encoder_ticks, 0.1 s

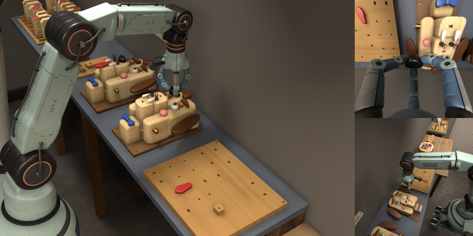R joints -15 14 81 -2 77 -52, 478 123 217, -1 -1 -100, 38 93 -1, 26, tips 0 -25 146, 22 13 145, -11 6 145. Torso joints 275. Base. Camera -16 -933 957, 35 73 -59, 91 -42 2
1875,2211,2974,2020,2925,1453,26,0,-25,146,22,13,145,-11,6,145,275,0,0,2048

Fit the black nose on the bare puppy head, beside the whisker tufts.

1809,2234,2924,2016,2955,1518,11,0,-12,140,5,3,138,5,-4,135,275,0,0,2048
